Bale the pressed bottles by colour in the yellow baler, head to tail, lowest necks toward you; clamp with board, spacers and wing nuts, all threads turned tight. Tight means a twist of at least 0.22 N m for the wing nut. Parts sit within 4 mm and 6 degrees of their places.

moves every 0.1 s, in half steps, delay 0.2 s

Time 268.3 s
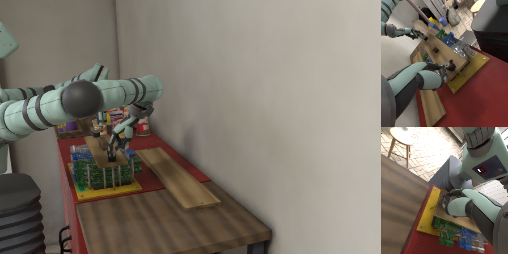C514 R449595543515599500401515496000t527565580i526589603m505534554e435543482 L413594626495599513465486593000t527435580i523413604m505466554e348573674

R490496530i499504498 L477498481i501495498
R498498530 L471498488
R505498526 L472498494i502494498
R507496518 L478498501i502495498
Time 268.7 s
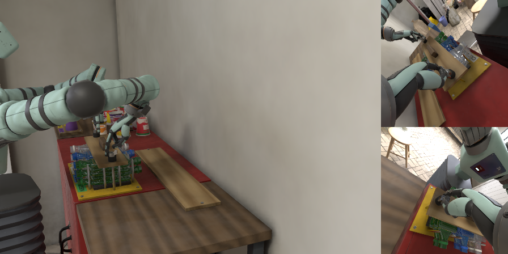C514 R447595549514599500401514495000t527565580i529596600m505534554e436543486 L408594622495599514465486592000t527435580i520410602m505466554e347573675

R509496513i495498501 L480498505i503496498
R509498511i494497502 L482498507i505498499
R511498511i493495503 L483498509i506499500
R514496509i493493504 L483498511i507501501
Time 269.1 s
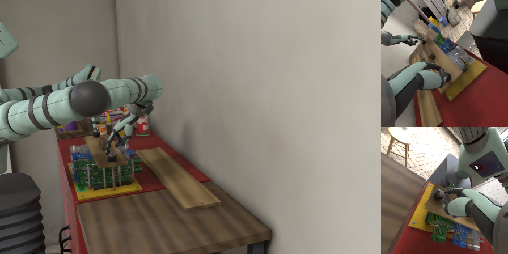C514 R449595550514599500401514495000t527565580i530600597m505534554e438543489 L406594622495599513464486592000t527435580i518403600m505466554e345573676

R514496507i491490506 L483498513i508503501
R516498505i492488507 L485500515i509504502
Ri492486507 L489502513i509507503
Ri493483509 Li510510505
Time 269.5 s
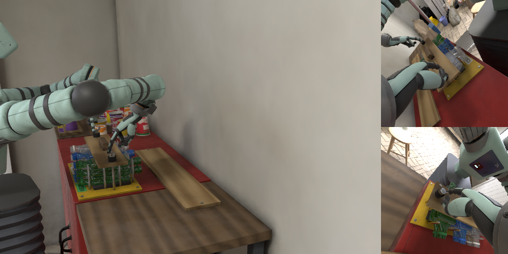C514 R451595551514599500401514495000t527565580i526605595m505534554e438544490 L404594624495599513464486592000t527435580i519396596m505466554e342573678

Ri493480509 L494500508i510512506
Ri493479509 Li510514506
Ri494477510 Li510515507
R508500506i494477509 Li509516507
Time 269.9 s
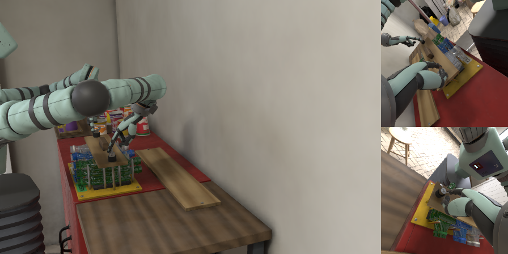C514 R452595550514599500401514495000t527565580i524603596m505534554e438543490 L404594624495599513463486592000t527435580i522397596m505466554e342573678

Ri495477509 Li508517507
Ri495475509 Li508519507
R510502505i495474509 L491502510i508520507
R512502505i495473510 L491502512i508520507
